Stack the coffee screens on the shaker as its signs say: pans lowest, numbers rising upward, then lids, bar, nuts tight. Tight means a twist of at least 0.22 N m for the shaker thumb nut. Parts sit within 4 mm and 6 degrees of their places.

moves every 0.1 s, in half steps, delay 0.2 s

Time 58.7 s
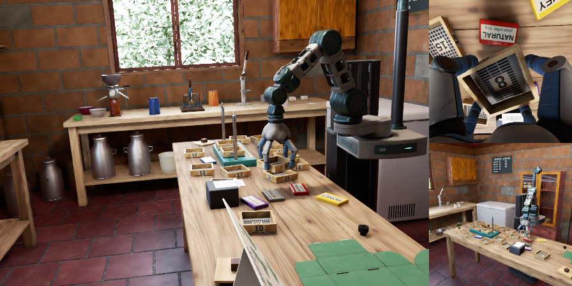C512 R555603629500600500435500424115t500433657i568500658m500567658r434500658e608491640

R500500500499500502500 B429503451
B430503452
B432503453
B434503454
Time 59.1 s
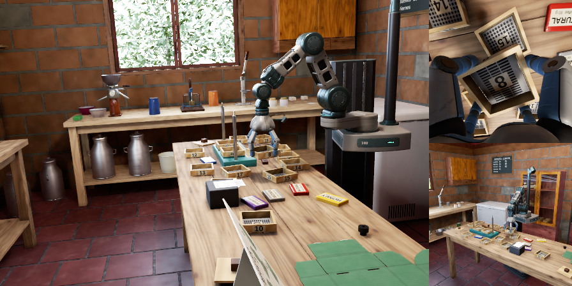C512 R548603678500600500424500434115t500433657i568500658m500567658r434500658e603491681

B437503457
B441503460
Rm501475498 B445502464
R501498496m501475498 B450502468
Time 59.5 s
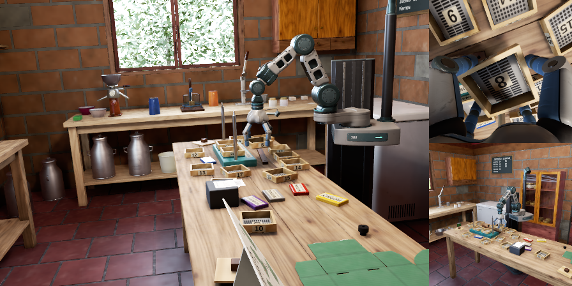C512 R549603724500600500416500446115t500433657i568500658m500567658r434500658e604491720

Rm501475498 B456502471
Rm501475498 B463502474
Rm501476498 B469501480
Rm501476498 B476501485
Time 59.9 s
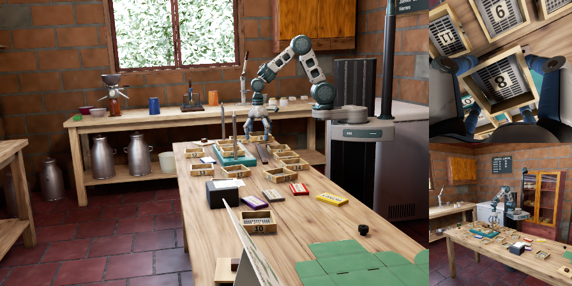C512 R554603757500600500411500455115t500433657i568500658m500567658r434500658e608490749

Rm501476498 B483501490
Rm501476498 B490501494
Rm501476498
R501500498m501476498
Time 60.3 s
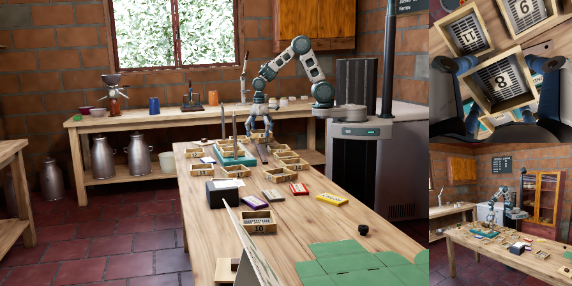C512 R557603771500600500409500458115t500433657i568500658m500567658r434500658e611490764

Rm502476498
Rm502476498
Rm502476498
Rm502476498
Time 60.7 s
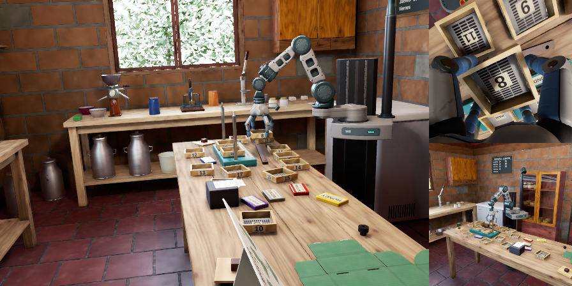C512 R557603771500600500409500458115t500433657i568500658m500567658r434500658e612490764

Rm502476498
Rm502476498
Rm502476498
Rm502476498
